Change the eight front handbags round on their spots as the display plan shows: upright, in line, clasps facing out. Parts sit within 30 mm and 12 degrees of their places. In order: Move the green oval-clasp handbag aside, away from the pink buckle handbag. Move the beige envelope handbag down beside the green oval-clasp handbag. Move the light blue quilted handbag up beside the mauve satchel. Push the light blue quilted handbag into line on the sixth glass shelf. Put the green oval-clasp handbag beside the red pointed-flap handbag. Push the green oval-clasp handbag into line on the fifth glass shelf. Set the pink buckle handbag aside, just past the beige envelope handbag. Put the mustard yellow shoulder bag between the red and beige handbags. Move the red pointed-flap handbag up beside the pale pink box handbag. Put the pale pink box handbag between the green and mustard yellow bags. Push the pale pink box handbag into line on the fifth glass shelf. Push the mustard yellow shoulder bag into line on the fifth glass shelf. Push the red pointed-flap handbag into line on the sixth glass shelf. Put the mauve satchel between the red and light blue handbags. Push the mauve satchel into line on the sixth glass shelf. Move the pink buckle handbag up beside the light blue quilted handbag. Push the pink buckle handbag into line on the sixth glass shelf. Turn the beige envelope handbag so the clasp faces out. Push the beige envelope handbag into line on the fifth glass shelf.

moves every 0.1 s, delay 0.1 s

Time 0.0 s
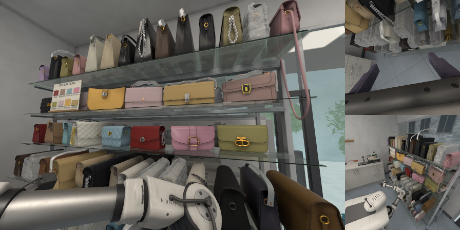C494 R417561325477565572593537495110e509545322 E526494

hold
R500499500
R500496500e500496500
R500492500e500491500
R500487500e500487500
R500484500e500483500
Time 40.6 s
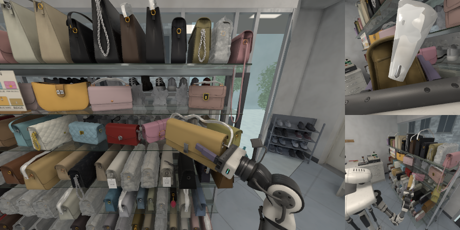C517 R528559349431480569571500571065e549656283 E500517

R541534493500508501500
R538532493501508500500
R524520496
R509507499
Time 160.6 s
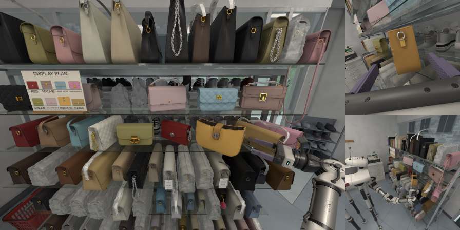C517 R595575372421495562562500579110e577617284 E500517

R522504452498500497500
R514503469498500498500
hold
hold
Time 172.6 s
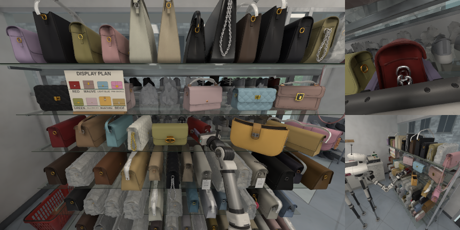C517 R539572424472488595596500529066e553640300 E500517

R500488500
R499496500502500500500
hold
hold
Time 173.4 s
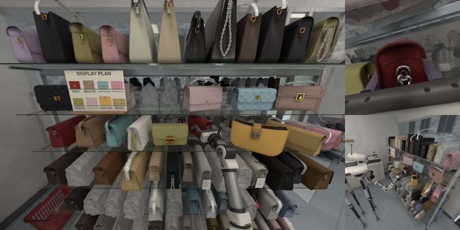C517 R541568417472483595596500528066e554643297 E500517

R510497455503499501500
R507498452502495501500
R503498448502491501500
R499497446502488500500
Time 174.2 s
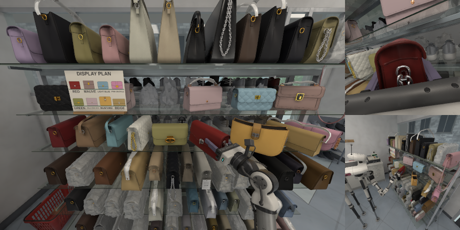C517 R543568377451481585587500550066e556653278 E500517

R496498443501485500500
R495498443501485500500
R492495445501485500500
R484486452501485500500
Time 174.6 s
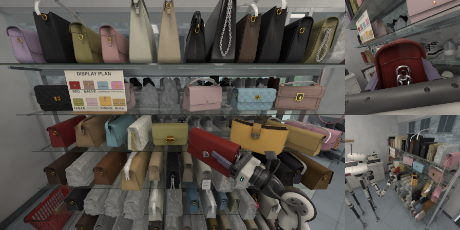C517 R541567351432481571572500569066e556657269 E500517

R474476463500487501500
R466467480500490501500e517482506
R462462494501493500500
R460461502501494500500
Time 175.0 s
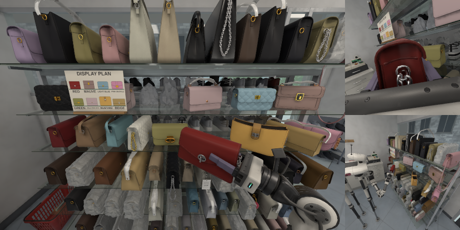C517 R528555341422481560561500579066e563650271 E500517

R461461504501495501500
R461461503501495501500
R462461503500495501500
R462462503500495501500
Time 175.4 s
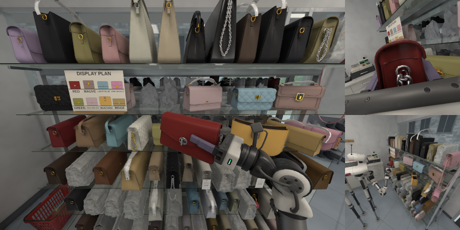C517 R514541342419481555556500583066e568640278 E500517

R462462503501495501500
R462461503501495501500
R462461503500495500500
R462461503500495500500
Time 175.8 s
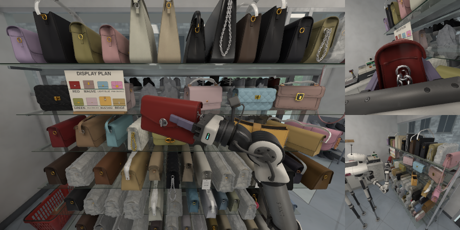C517 R498525343415481549550500587066e572623288 E500517

R465464503501496501500
R478477502
R492491500501499501500
hold
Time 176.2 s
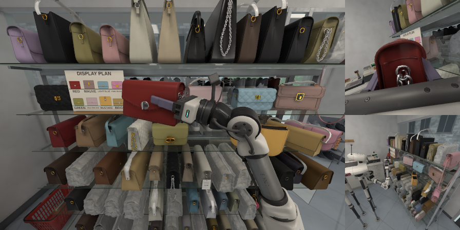C517 R486514344412481545545500589066e572607298 E500517

hold
R500500520500502501500
R500500540499503500500
R500500550499503500500
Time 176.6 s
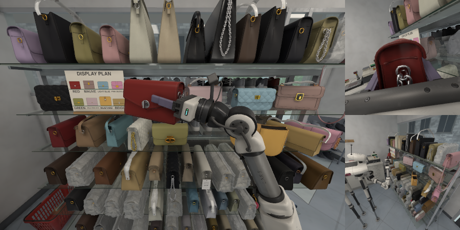C517 R486514352413482546547500588066e571606300 E500517

R500500549500504500500
R500500547500504500500
R500500547500504500500
R500499548500504500500
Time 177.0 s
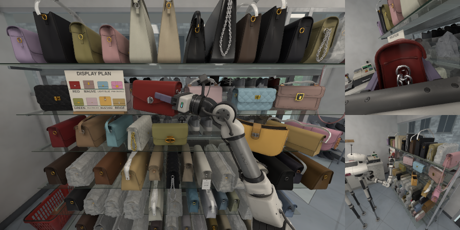C517 R485514372416483551551500586066e566603307 E500517

R500500549499504500500
R499500548499504500500
R497500546500504500500
R492503541500503500500
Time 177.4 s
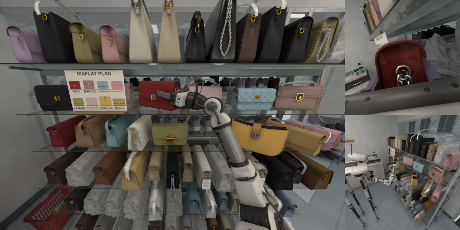C517 R484514392418484555556501583066e560598314 E500517

R488507532
R490512519499501498500
R496516507498500497500
R500518501497500496500
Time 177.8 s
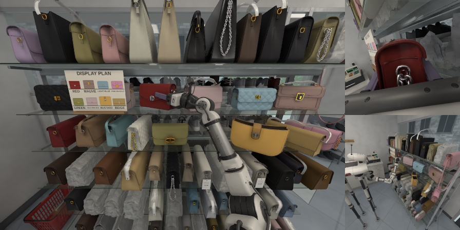C517 R481519401419488557557501582066e556597318 E500517

R500518499497500496500e502505498
R500511499e500506499
R499505500
hold
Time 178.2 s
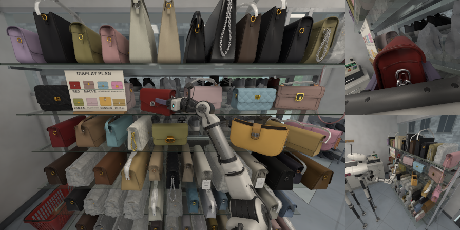C517 R481524401418492557557500582066e557600317 E500517

hold
R500501500499500500528
hold
hold
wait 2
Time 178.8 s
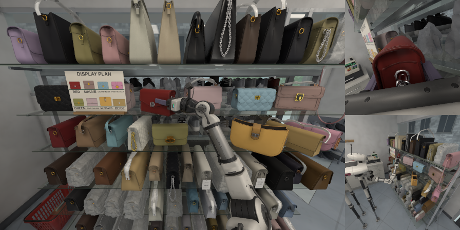C517 R481525401418493557557500582082e557600317 E500517

hold
R502500499
R515500490
R529500480
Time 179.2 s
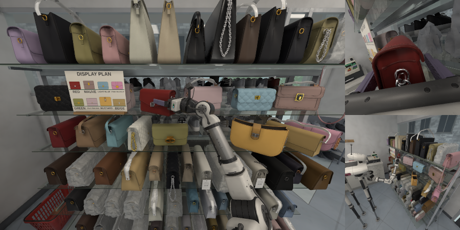C517 R483525400418493557557501582094e558600316 E500517

R537500474
R536500472500500500516
R533501469499500499500
R531502464499500498500
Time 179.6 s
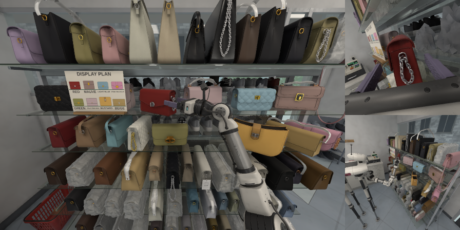C517 R498525388419493558558501582094e566605307 E500517

R528503458499499497500
R526504454498499497500
R525504453497500497500
R522504455498500497500
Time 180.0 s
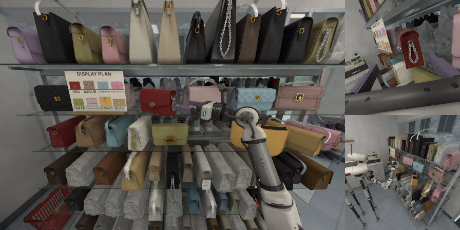C517 R508527372418497558558501582110e572607298 E500517

R514503471
R505502490499499499500
hold
hold
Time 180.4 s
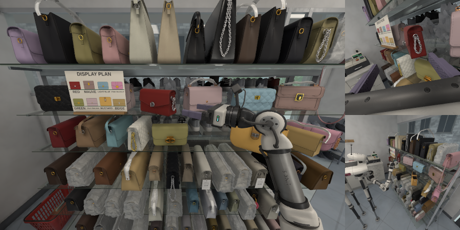C517 R513528363418500557557501582110e576609290 E500517

hold
hold
B500497500
B501490499
B501481498
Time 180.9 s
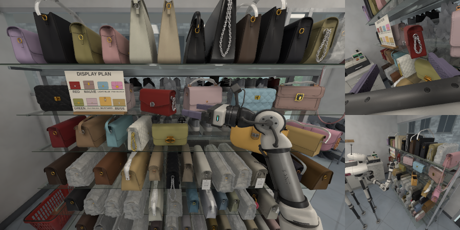C517 R513528363418500557557501582110e578609290 E500517

B501475498
B501475498
B501482498
hold
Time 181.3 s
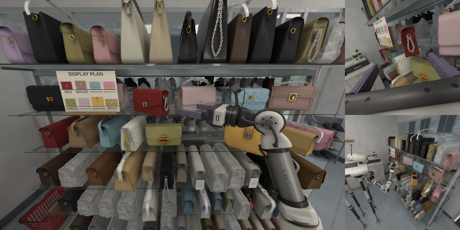C517 R513528363418500557557501582110e576609290 E500517

hold
hold
hold
hold
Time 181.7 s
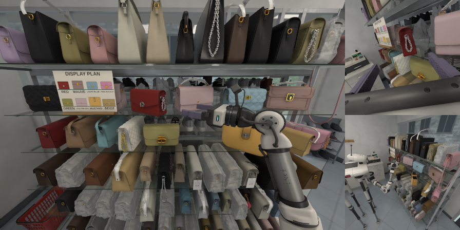C517 R513528363418500557557501582110e577609290 E500517

hold
hold
R500500524500506500460
R500500548500512500460
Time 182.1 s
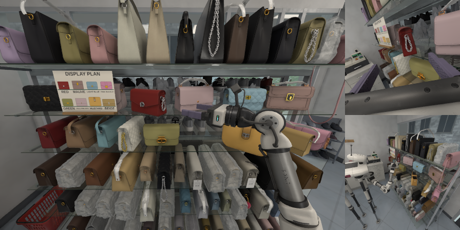C517 R513528363418500557557501582110e576609290 E500517

R499500559500515500460
R499500558500515500500
R499499555501514500500
R499500550501512500500
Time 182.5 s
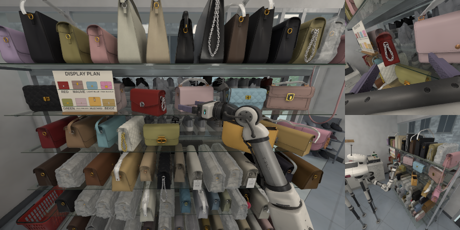C517 R512528384430500571571501570109e575603295 E500517

R497500540500508500460
R494500530500504500460
R491500525500502500460
R489500526500501500460
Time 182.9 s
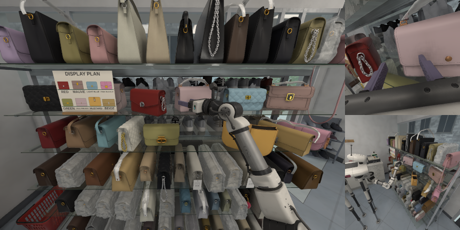C517 R510527403439500579579500561065e570597303 E500517

R487500528500500500460
R488501523500500500460
R502500496500500500471
R518500468
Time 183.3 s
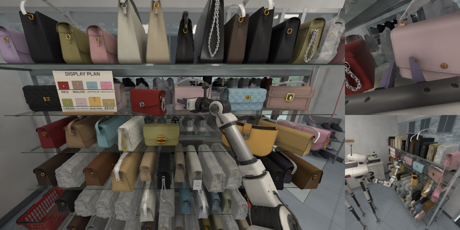C517 R506527412439500579579500561029e566595308 E500517

R524499451
R522500448500500500540e520515469
R524500452500501500540e517515470
R532500459500501500540
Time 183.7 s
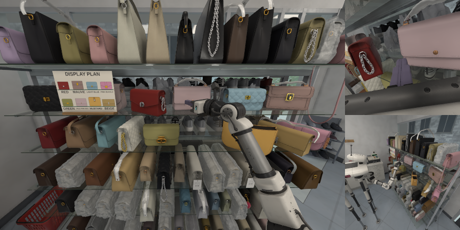C517 R514527395439500579579500561000e573599298 E500517

R544500474500502500540
R553500490500504500540
R556501501500505500540
R557500503500505500540
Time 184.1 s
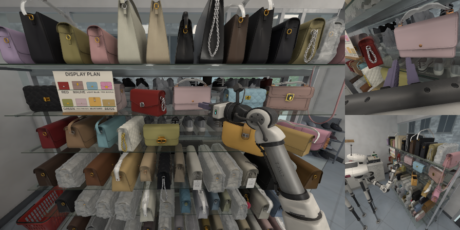C517 R534528384443500582582500557030e579604286 E500517

R556500505500505500540
R552500510499505500540
R529500526499504500540
R502500542500502500535
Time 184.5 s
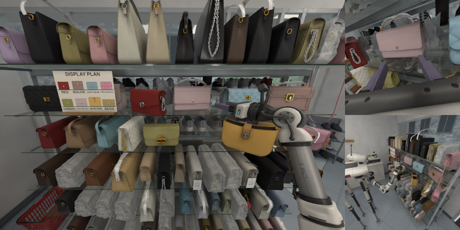C517 R554527387448500586586500552075e580603285 E500517

R482500550
R476501547
R482500530
hold
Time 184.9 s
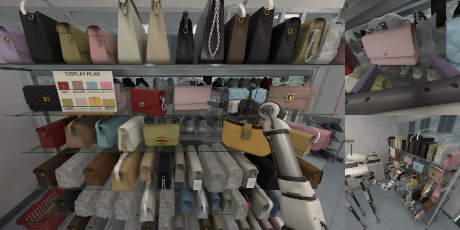C517 R550527407449500586586500551110e574596297 E500517

R499499501500501500500
hold
hold
hold
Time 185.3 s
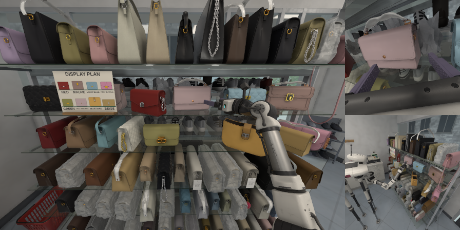C517 R549527408450500587587500550110e574596297 E500517

hold
hold
hold
R499500500
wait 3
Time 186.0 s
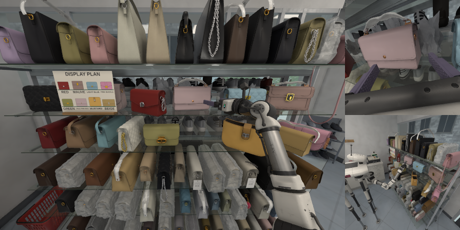C517 R549527408450500587587500550110e574596297 E500517

R493501510500493500500
R485501519500488499500
R481501524500490499500
R483500522
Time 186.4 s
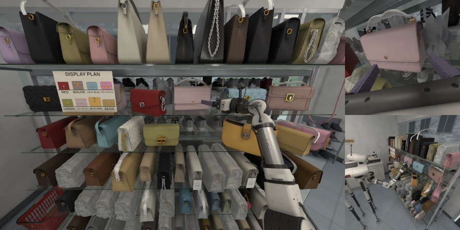C517 R544527414440500580580500560110e569593304 E500517

R485499520
R487499518
R491501511
R495500501
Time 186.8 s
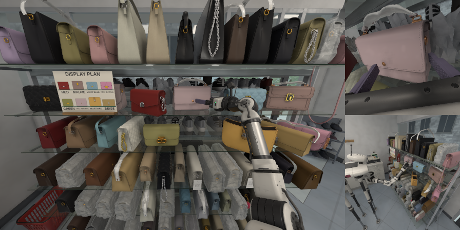C517 R538527421440500580580499560110e566591309 E500517

R494500490
R490500482500499501500
R487500479500498500500
R486500479500498500500e505512493
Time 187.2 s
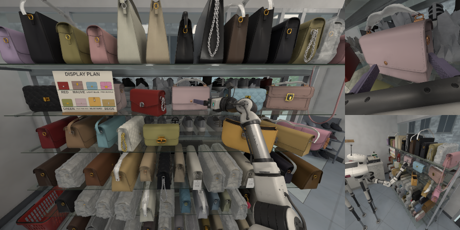C517 R535527415439500580580500561110e568594306 E500517

R485499480500497500500
R485500480500496500500
R484500480500496500500
R482500481500495500500
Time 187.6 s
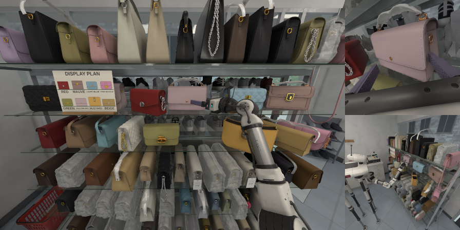C517 R530527407437500578578500563110e570597304 E500517

R482500482500494500500
R482500482500494500500
R481500482500493500500
R484499482500492500500
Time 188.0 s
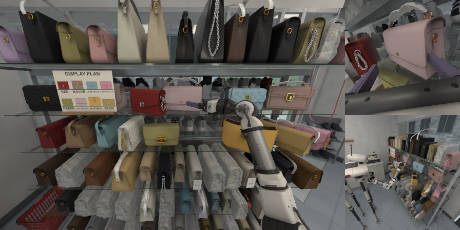C517 R523527400431500573573500569110e571599302 E500517

R502499483500492500500
R522499487501491501500
R530498504502490502500
R526496523502489503500
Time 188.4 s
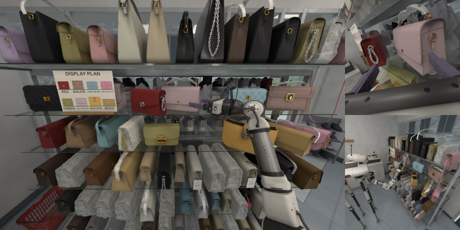C517 R528527395422498562562500578110e570600303 E500517

R521495533502489503500
R518495532502490503500
R511496520502494502500
R504498508501498501500
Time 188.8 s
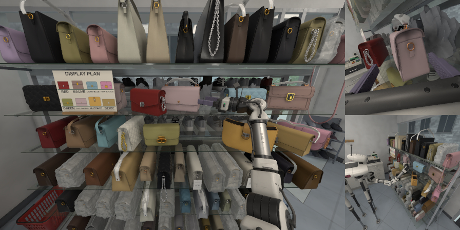C517 R535524406414493551551499586110e562589312 E500517

hold
hold
R491500511500504500500
R482500522500508500500
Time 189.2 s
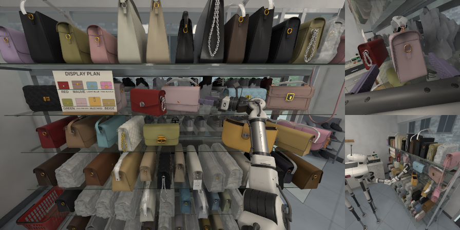C517 R535524407414493551551499586110e562589313 E500517

R475500525
R474500519
R475499505500501501500
R475500491
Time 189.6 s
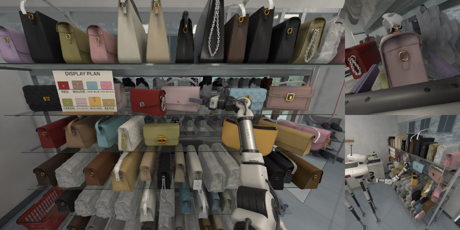C517 R525524416418493556557499582110e559589316 E500517

R476500482
R474500481
R472500487
R471500494
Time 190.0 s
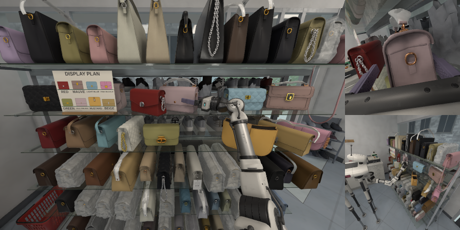C517 R513524409419492558558500582110e561597314 E500517

R478500504
R487500512
R492500516
R495500515
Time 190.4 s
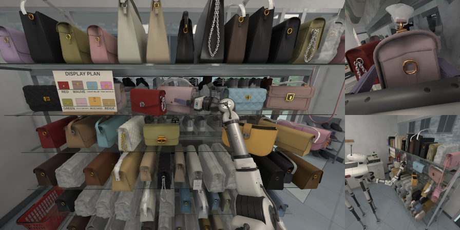C517 R507524411418493557557500582110e559596315 E500517

R497500509
R499500503
hold
R500500500500500500460
R500500500500500500460
R500500500500500500460
